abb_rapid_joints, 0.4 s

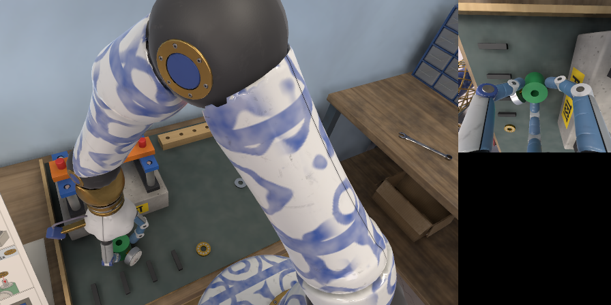R joints -38 31 -5 120 5 30 59, 386 222 829, -1 0 -100, 88 -48 0, 39, tips 0 -27 146, 25 14 146, -24 14 147. Torso joints 516. Base. Camera 42 229 1453, 56 -40 -73, -47 -88 11
MoveAbsJ [-38.2,31.4,-4.7,119.6,4.9,29.6,58.8], vmax, fine, tool0;
g_MoveTo 39.0;
Set_thumb [0.0,-26.7,146.5];
Set_index [24.7,14.0,146.2];
Set_middle [-23.6,13.9,146.5];
Set_torso [515.9];
Set_base [0.0,0.0,0.0];

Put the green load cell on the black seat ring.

MoveAbsJ [-38.3,30.5,-4.8,119.6,4.8,30.3,58.9], vmax, fine, tool0;
g_MoveTo 19.7;
Set_thumb [0.0,-11.7,140.6];
Set_index [7.1,4.1,138.7];
Set_middle [-5.4,3.2,138.0];
